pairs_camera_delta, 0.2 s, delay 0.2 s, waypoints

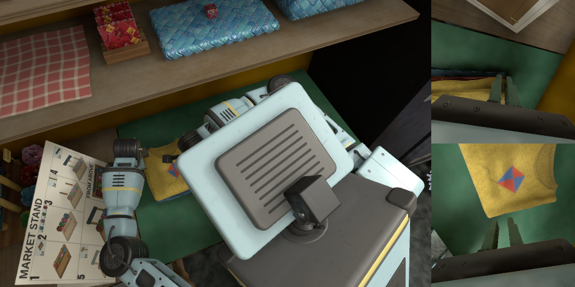R -64 83 926, -2 35 94, -35 -88 32, 20. L -291 64 1034, -8 22 97, -35 -92 18, 8. Base. Camera 980, -4 -52 -86

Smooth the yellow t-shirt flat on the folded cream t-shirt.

R: position x=+0 y=+1 z=+0 rotation rx=-0.7 ry=+0.2 rz=-0.2 | L: position x=+8 y=-4 z=+2 rotation rx=+0.0 ry=+0.1 rz=+0.0 grip=+1 | base forward=+0 left=+0 turn_left=+0.0
